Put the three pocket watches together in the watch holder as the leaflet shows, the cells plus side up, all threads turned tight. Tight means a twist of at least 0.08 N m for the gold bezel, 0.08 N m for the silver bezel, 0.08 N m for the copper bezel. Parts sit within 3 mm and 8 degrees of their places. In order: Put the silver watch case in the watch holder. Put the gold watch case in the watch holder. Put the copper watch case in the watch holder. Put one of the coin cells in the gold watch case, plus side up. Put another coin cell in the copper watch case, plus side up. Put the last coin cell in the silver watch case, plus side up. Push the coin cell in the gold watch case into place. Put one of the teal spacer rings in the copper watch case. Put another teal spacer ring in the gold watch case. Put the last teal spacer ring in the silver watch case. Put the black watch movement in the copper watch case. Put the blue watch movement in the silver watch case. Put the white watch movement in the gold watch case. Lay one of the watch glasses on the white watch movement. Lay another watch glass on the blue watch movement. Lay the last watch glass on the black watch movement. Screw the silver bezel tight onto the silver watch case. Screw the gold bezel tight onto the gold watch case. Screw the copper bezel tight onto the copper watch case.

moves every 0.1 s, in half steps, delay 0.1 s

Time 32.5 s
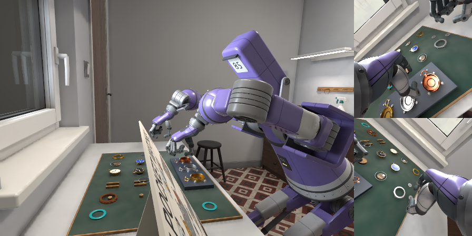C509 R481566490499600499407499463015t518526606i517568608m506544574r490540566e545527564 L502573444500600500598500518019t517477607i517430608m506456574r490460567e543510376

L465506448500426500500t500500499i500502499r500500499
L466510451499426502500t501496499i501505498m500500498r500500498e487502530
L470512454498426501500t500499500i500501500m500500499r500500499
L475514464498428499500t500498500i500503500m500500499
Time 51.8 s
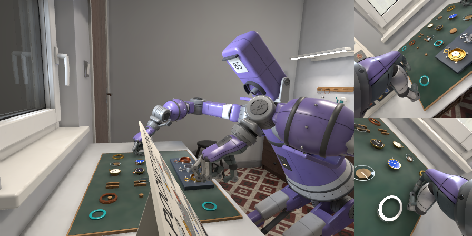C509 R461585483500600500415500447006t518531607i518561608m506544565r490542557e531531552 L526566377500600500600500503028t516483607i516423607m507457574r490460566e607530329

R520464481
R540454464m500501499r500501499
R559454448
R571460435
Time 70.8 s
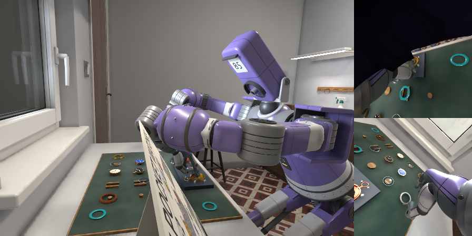C509 R483566477500600500412500453028t516517607i516577608m506544574r490540566e536523556 L504575406500600500423500436000t532422595i529391622m505460564r490462558e546531361

R516506388500472500500 L507472483500474500500i500499500
R516506388500472500500e448486429 L512476466500454500500e544486448
R517508392500472500500e457486427 L518478453500440500500e563486433
R516510394499472502500e457494425 L522482444500434500500
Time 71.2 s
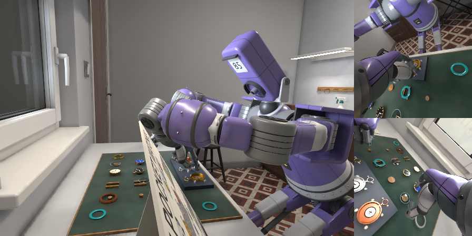C509 R486567457500600501421501438028t516517607i516577608m506544574r490540566e527522545 L505570403500600500436500423000t532422595i529390622m505460564r490462558e551529356

R517512392498472501500e460498424 L524488440500434500500
R515514392498472499500 L525490436500432500500
R514516394500472500500 L524492438502432501500
R514518400500472500500 L524494440502432501500
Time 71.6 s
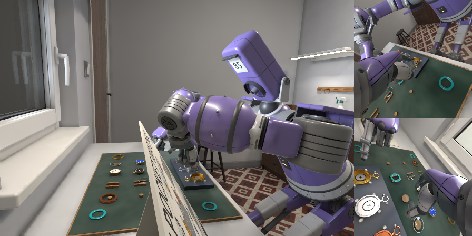C509 R489570435500600500435500424028t516517607i516577608m506544574r490540566e518521528 L510567391500600499479499402000t532422595i529390622m505460564r490462558e568528341

R515522406498474499500 L522496444500432500500
R509524432498480501500 L520498452500432500500e587498467
R506524456498486501500 L515498463500436500500
R501516482499492502500 L510500472500450500500
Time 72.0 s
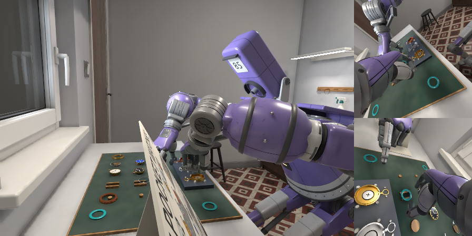C509 R492575415500600500451500413028t516517607i516577608m506544574r490540566e513525511 L515566378500600500533500406000t532422595i529390622m505460564r490462558e590529331

L507500481500466500500
R498500499 L503500488500482500500
L501500496
hold
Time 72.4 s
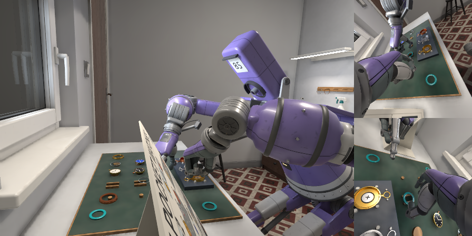C509 R492576414499600500453500411028t516517607i516577608m506544574r490540566e513525510 L516566375500600500553500415000t532422595i529390622m505460564r490462558e595530330

hold
Lt500502502i499501500
Lt499515515i496501501m500500502r500500501
Lt493547531i491502502m501499505r500499503
Lt488573527i491504502m501498507r500499504
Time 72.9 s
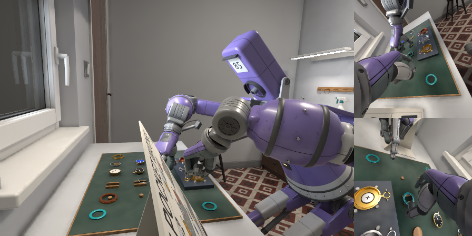C509 R492576414499600500453500412028t516517607i516577608m506544574r490540566e513525510 L516566375500600500553500415000t532431604i526390622m505460565r490462559e595530330

Lt486570512i492504501m501499506r500499505
Lt489546499i495502501m500498505r500499504
Lt493522496m500498504r500498503
Lr500499502
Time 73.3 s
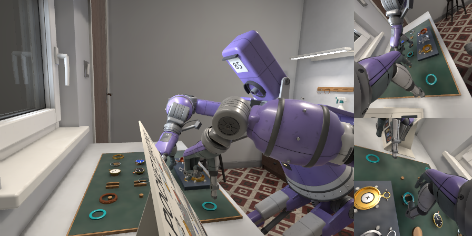C509 R492576414499600500453500412028t516517607i516577608m506544574r490540566e513525510 L516566375500600500553500415065t517507625i516395624m506458573r490461565e595530330

Li499499500
hold
hold
hold
R500518500
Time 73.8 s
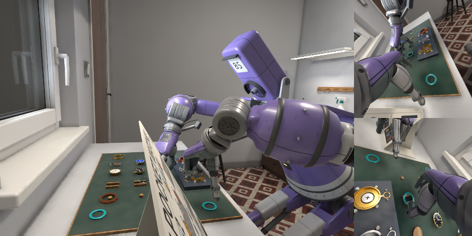C509 R492576414499600500453500412028t516517607i516577608m506544574r490540566e513525510 L516566375500600500553500415072t515512623i515394624m506456574r490460566e595530330

R499536502501500498500
R501538502
R500526500
R500512500
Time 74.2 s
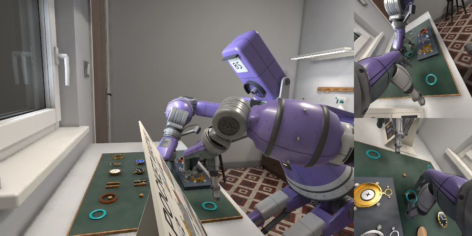C509 R492581414500600500453500412028t516517607i516577608m506544574r490540566e513528510 L516566375500600500553500415071t515512623i515394624m506456574r490460566e595530330

hold
hold
Rt500503500i500497500
Rt500505500i500495500
hold
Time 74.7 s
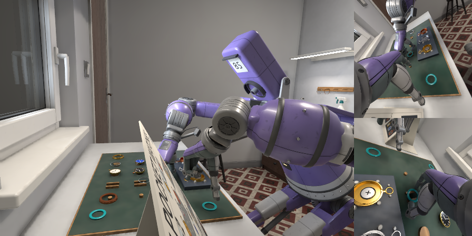C509 R492583414500600500453500412027t516517607i516577608m506544574r490540566e513529510 L516566375500600500553500415071t515512623i515394624m506456574r490460566e595530330

Rt501503500i501495500
Rt501502500i501495500
Ri501495500
R500502500t499499499i500499499
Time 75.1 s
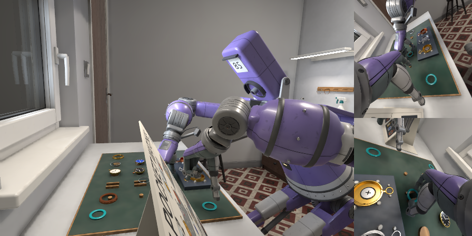C509 R492583414500600500453500412020t517522607i517571608m506544574r490540566e513529510 L516566375500600500553500415071t515512623i515394624m506456574r490460566e595530330

Rt499502499i500497499m500500498r500500498
Rt500505499i501495498m500500497r500500497
Rm500500497
Rt501507498i501493498m500500497r500500497
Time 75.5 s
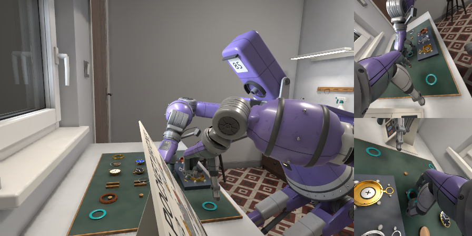C509 R492583414500600500453500412021t516521607i517570608m506544572r490540564e513529510 L516566375500600500553500415071t515512623i515394624m506456574r490460566e595530330

Rm500500497r500500497
Ri501492498m500500497
Rm500500497r500500497
hold
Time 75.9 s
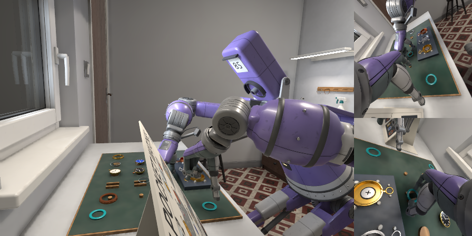C509 R492583414500600500453500412020t517521607i517570608m506544568r490540561e513529510 L516566375500600500553500415071t515512623i515394624m506456574r490460566e595530330

Rm500500497r500501497
hold
R500500500m500500497r500501498 Lt500498501i500508502
R500492500 Lt500492501i500513502
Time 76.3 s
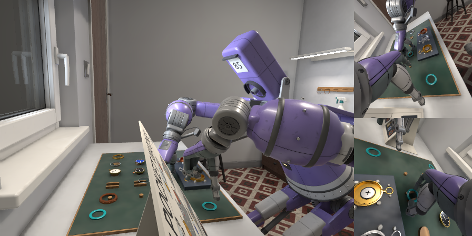C509 R492583414500600500453500412020t517521607i517570608m506544565r490541557e513529510 L516566375500600500553500415071t515512623i515394624m506456574r490460566e595530330

R503482503e503484505 Lt500488501i500516498
R510466522i501492497m500501499r499501499e506476523 Lt500487501i500512494
R518458545500502500500e511472547 Li500511487
R528462569500504500500 Li501510485
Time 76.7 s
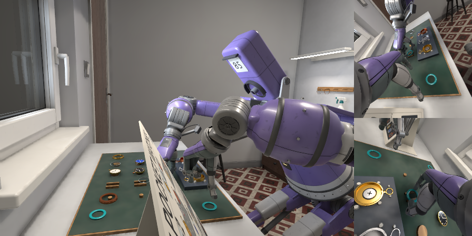C509 R493579415500600500453500412020t517522607i517570608m506544563r490542556e513526512 L516566375500600500553500415051t515501626i515413623m506456574r490460566e595529330

R534468583500506500500 Lt500499497i500503492
R538478590500506500500 Lt500495493i500502495
R539484595500506500500 Lt500490485i500501498
R539494595501506498500 Lt501489485i500500499
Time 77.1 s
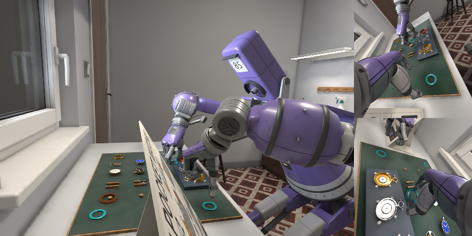C509 R501572434499600500450499414021t517522607i517570608m506545563r489543556e520523533 L516566375500600500553500415038t515492621i516422609m506456574r490460566e595530330

R538500592501506498500e548504587 Lt501494498i501503499m500500499r500500499
R534512583e550506579 Lt499504503i500501500m500500499r500499500
R530520569501504498500 Lt500500497i500499500m500501500r500500501
R519524543 Lt499498495i500501499m500500499r500500499
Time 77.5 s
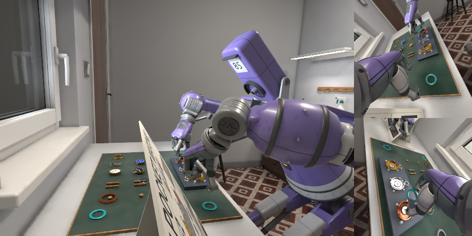C509 R507573450500600499447499415021t517522607i517570608m506545563r489543556e528524546 L516566375500600500553500415030t516485614i516424608m506456574r490460566e595530330

R509524519 Lt500500497i500499500m500500501r500501500
R502516507 Li500501500
Lt500499500i500502500m500500499r500500499
Lt500499497i500499500m500499500r500499500
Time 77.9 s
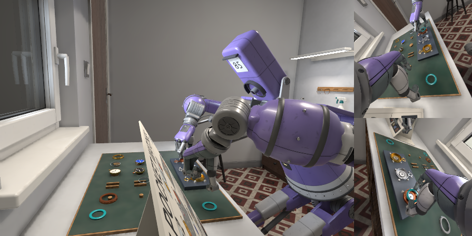C509 R510577456500600499446500416021t517522607i517570608m506545563r489543556e532527552 L516566375500600500553500415031t516486610i516423608m506457574r490460566e595529330

Lt500499500i500501500m500500499
Lt501499498i500499500m500500501r500500501
Lt500499498i500499500
R501502498 Lt500499498
R499504498
R499508498502500501500
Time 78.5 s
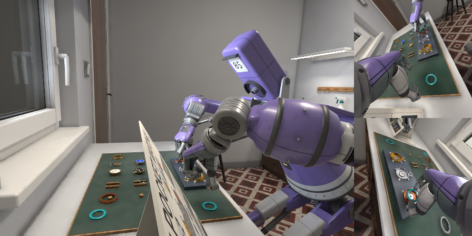C509 R510577456500600500446500416021t517522607i517570608m506545563r489543556e532527552 L516566375500600500553500415029t516483607i516423607m506456574r490460566e595529330

R498508499
Rt500503499i501496498
R500502500t501500500i500499500
Rt500499500i500501500
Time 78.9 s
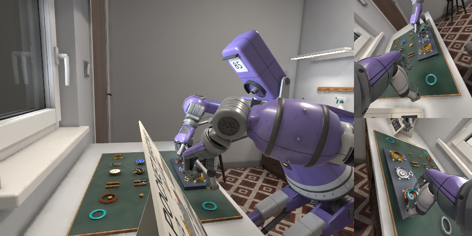C509 R510578456500600501446500416021t517521607i517570608m506545563r489543556e531527551 L516566375500600500553500415029t516483607i516423607m506456574r490460566e595529330

Rt499498500i499502500
Rt499497500i500503500
Rt499497500i499505500m500499505r500498504
Ri499504499m500498507r501497506
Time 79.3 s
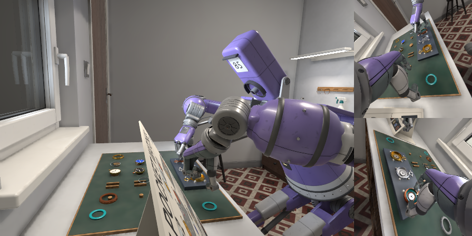C509 R510579456500600500446500416025t517518607i517574608m506544564r489542556e531527551 L516566375500600500553500415029t516483607i516423607m506456574r490460566e595529330

Rm500498508r501498508
Rm500500506
Rm500501504r500500504
Rm500501503
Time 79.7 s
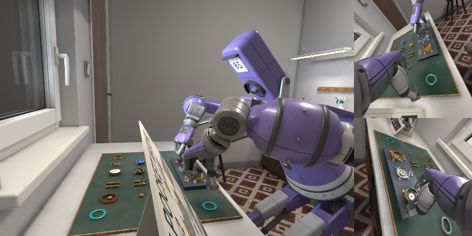C509 R510579456500600500446500416027t516518607i516576608m506543572r490540564e531527551 L516566375500600500553500415029t516483607i516423607m506456574r490460566e595529330

hold
hold
R497480512500502500500 L507508504500486500500
R495460526500504500500t500499500i500501500 L516520511500468500500
R490454549500514500500 L525530515500448500500
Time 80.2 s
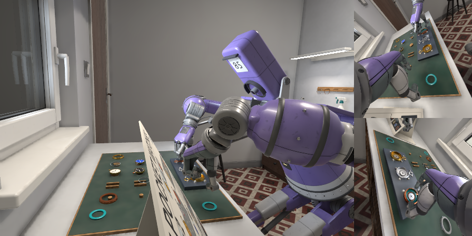C509 R510577457500600501445500416027t516518607i516576608m506543574r490540566e532527552 L516567375500600500555500417029t516483607i516423607m506456574r490460566e596530330

R484464568500526500500 L527536516500434500500
R481474580500534500500 L523536515500428500500
R480480584500538500500 L519534512500428500500
R480484584500538500500 L512528508502440501500
